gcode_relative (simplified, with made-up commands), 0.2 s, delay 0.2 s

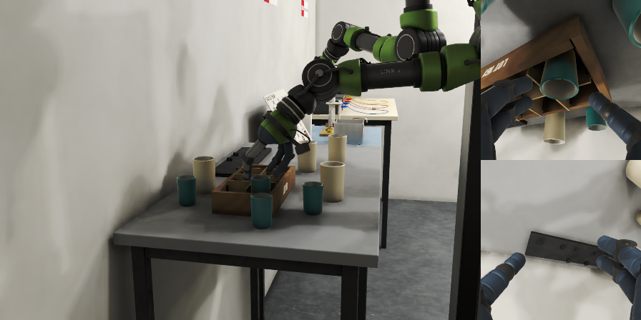R 304 -498 193, 39 15 -91, -27 96 4, 77, tips 0 -48 146, 12 47 147, -12 46 147. L 468 152 94, 32 -35 -88, 74 67 0, 60, tips 0 39 145, 12 -38 147, -12 -38 147. Base. Camera 452 1235 355, 6 -98 -21, -100 -5 -2

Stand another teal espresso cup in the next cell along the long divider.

T1 G91 G1 X0.0 Y0.0 Z0.0 A0.0 B0.0 C0.0 S77.7
T2 G91 G1 X-0.3 Y37.8 Z-0.9 A1.2 B1.2 C-0.3 S63.7
